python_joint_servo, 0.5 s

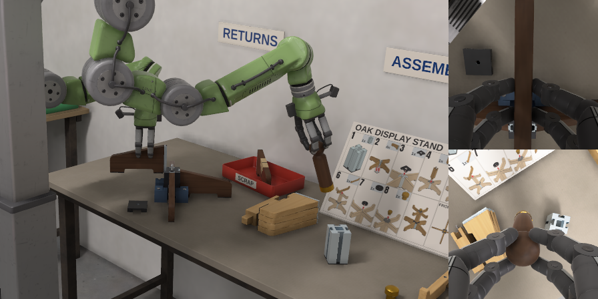R joints 30 -12 71 58 140 119 -128, 515 -452 286, 30 -17 -94, -54 -84 -2, 11, tips 19 -12 145, 18 14 145, -18 16 146, -18 -17 146. L joints -16 -26 64 63 135 126 15, 430 97 145, 0 1 -100, 73 69 1, 11, tips 19 13 145, 18 -14 146, -18 -13 146, -18 14 146. Torso joints 832. Base. Camera -797 -1185 758, 74 59 -32, 63 -77 5
right.servo_j([0.530, -0.217, 1.240, 1.017, 2.439, 2.078, -2.236])
right.gripper.move(0.011)
right.move_thumb(0.019, -0.012, 0.145)
right.move_index(0.018, 0.014, 0.145)
right.move_middle(-0.018, 0.016, 0.146)
right.move_ring(-0.018, -0.017, 0.146)
left.servo_j([-0.288, -0.454, 1.111, 1.100, 2.355, 2.198, 0.266])
left.gripper.move(0.011)
left.move_thumb(0.019, 0.013, 0.145)
left.move_index(0.018, -0.014, 0.146)
left.move_middle(-0.018, -0.013, 0.146)
left.move_ring(-0.018, 0.014, 0.146)
torso.move(0.832)
base.move(0.000, 0.000, 0.000)

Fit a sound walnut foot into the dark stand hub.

right.servo_j([0.530, -0.220, 1.241, 1.020, 2.438, 2.079, -2.236])
right.gripper.move(0.000)
right.move_thumb(0.018, -0.002, 0.140)
right.move_index(0.018, -0.005, 0.136)
right.move_middle(-0.018, -0.006, 0.136)
right.move_ring(-0.018, 0.007, 0.135)
left.servo_j([-0.287, -0.447, 1.090, 1.099, 2.368, 2.176, 0.280])
left.gripper.move(0.000)
left.move_thumb(0.018, -0.011, 0.132)
left.move_index(0.018, 0.021, 0.124)
left.move_middle(-0.018, 0.022, 0.125)
left.move_ring(-0.018, -0.020, 0.126)
